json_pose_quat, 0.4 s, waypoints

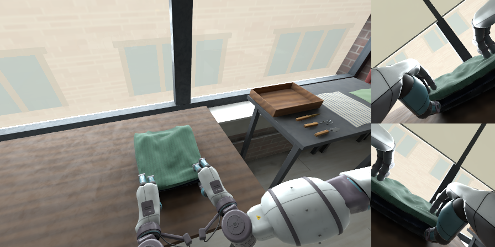R 583 -97 866, 69 15 -71, 69 16 71, 42, tips 21 22 153, 30 85 155, 6 85 154. L 539 96 867, 69 16 -70, -69 -16 -71, 33, tips 21 -31 153, 30 -84 155, 6 -84 155. Base. Head -5 40. Camera 189 -7 1475, 76 -7 -64, -9 -100 0
{"right": {"position": [0.583, -0.097, 0.866], "rotation": [0.241, 0.574, 0.724, 0.298], "gripper": 0.042, "thumb": [0.021, 0.022, 0.153], "index": [0.030, 0.085, 0.155], "middle": [0.006, 0.085, 0.154]}, "left": {"position": [0.539, 0.096, 0.867], "rotation": [0.301, -0.723, 0.574, -0.239], "gripper": 0.033, "thumb": [0.021, -0.031, 0.153], "index": [0.030, -0.084, 0.155], "middle": [0.006, -0.084, 0.155]}, "base": [0.000, 0.000, 0.000], "head": [-0.088, 0.699]}

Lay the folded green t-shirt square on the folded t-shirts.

{"right": {"position": [0.555, -0.103, 0.869], "gripper": 0.047, "thumb": [0.021, 0.023, 0.154], "index": [0.030, 0.093, 0.155], "middle": [0.006, 0.093, 0.154]}, "left": {"position": [0.512, 0.090, 0.870], "rotation": [0.302, -0.723, 0.574, -0.239], "gripper": 0.040, "thumb": [0.022, -0.026, 0.153], "index": [0.030, -0.090, 0.155], "middle": [0.006, -0.090, 0.155]}}
